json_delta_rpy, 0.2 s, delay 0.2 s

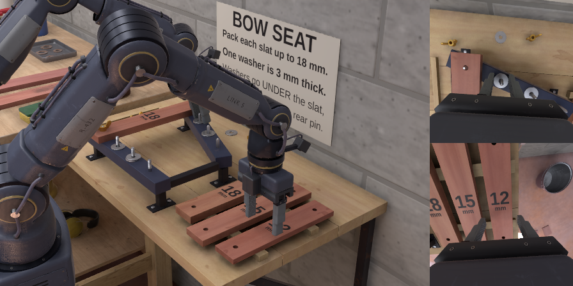R 486 -361 62, 0 0 -100, 5 -100 0, 70. L 628 84 86, 24 1 -97, 5 -100 0, 32. Base. Camera -152 -1135 735, 50 74 -45, 83 -56 -1

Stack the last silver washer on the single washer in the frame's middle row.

{"left": {"position": {"x": 0.0, "y": -0.3, "z": 1.6}, "grip": 0.41}}
